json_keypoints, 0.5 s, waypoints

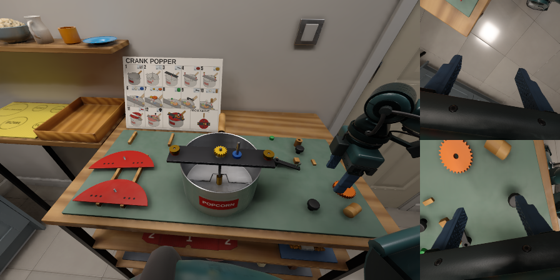R 312 -401 950, -1 0 -100, -87 49 1, 71. L 364 360 1032, 0 -1 -100, -100 -8 0, 78. Base. Head -13 41. Camera 112 -19 1313, 74 -17 -65, -23 -97 0
{"right": {"points": [313.3, -401.3, 1070.2, 351.8, -423.0, 949.8, 272.8, -378.7, 950.6]}, "left": {"points": [363.8, 361.1, 1152.2, 315.5, 356.1, 1032.1, 412.9, 364.2, 1032.3]}, "base": [0.0, 0.0, 0.000], "head": [-0.229, 0.708]}

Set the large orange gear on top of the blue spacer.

{"right": {"points": [316.4, -484.8, 1003.8, 349.4, -515.5, 883.7, 281.8, -455.2, 883.8]}, "left": {"points": [364.0, 361.0, 1151.8, 315.6, 356.0, 1031.7, 413.0, 364.1, 1032.0]}, "base": [0.1, 0.0, 0.000], "head": [-0.227, 0.708]}
